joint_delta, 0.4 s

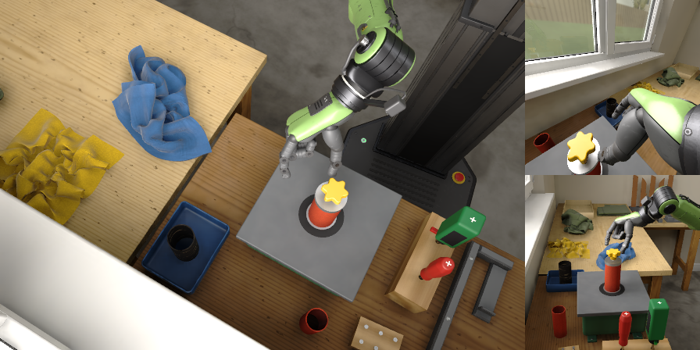R joints -5 29 125 -82 86, 479 -310 1054, 44 23 -87, 46 -89 0, 42, tips 15 6 124, 15 84 126, 7 43 68, -10 40 60. Torso joints 872. Base. Camera 798 -294 1775, -36 -11 -93, -39 92 4

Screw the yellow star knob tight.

R540490457505484501t500500500i500501500m500501505r500500505 B500500500
